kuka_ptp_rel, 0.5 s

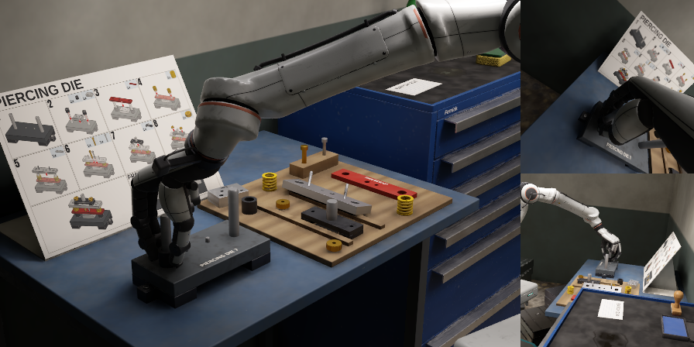R joints -60 20 91 -51 54 52, 467 534 70, 0 0 -100, 97 24 0, 20, tips 21 45 176, 33 85 178, 8 88 178, -14 61 80, -31 59 72. Torso joints 358. Base. Camera -554 966 645, 80 -47 -38, -51 -86 -1

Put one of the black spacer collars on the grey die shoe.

GRIP(25.8)
SET_thumb({thumb_x -0.1, thumb_y -12.5, thumb_z 2.9})
SET_index({index_x 0.8, index_y 7.3, index_z 1.2})
SET_middle({middle_x 0.1, middle_y 10.2, middle_z 2.9})
